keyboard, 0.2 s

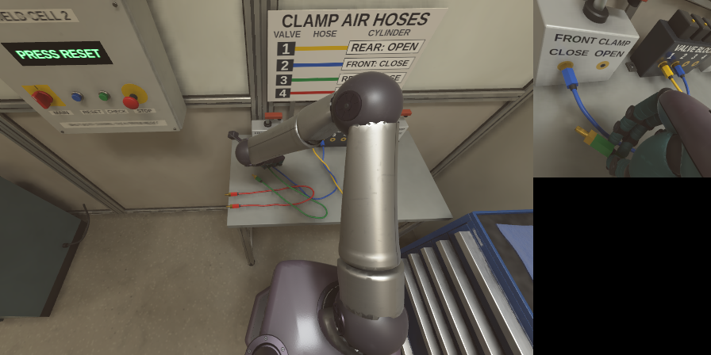R 4 696 501, -7 99 7, 69 0 72, 5, tips 15 34 124, 23 57 125, 7 51 125, -10 40 63, -21 39 57. Base. Camera 762, 0 84 54, 100 0 0

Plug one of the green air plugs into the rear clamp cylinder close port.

> d29 r30 w3 i4 e3 j2 x5 thumb 0 -4 2 index 0 2 1 middle 0 1 1 ring 0 0 -1 little 0 0 -1
